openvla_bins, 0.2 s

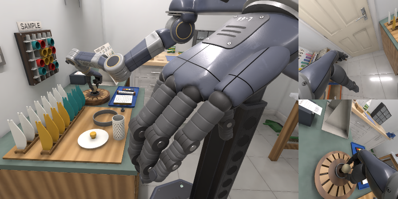R -344 -75 1022, -5 89 44, 50 -36 78, 13, tips 8 28 124, 16 67 126, 7 45 69, -10 40 63, -21 41 56. L 45 48 192, -5 89 45, 93 -12 34, 96, tips 15 12 123, 21 -106 124, 4 -106 125, -13 -107 122, -28 -104 102. Base. Camera 485, 5 -89 -44

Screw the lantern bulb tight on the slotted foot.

128 128 128 128 128 128 0 126 120 130 127 135 130 128 128 128 128 128 128 128 128 128 128 128 128 128 128 128 255 128 128 128 128 128 128 128 128 128 128 128 128 128 128 128 128 128 128
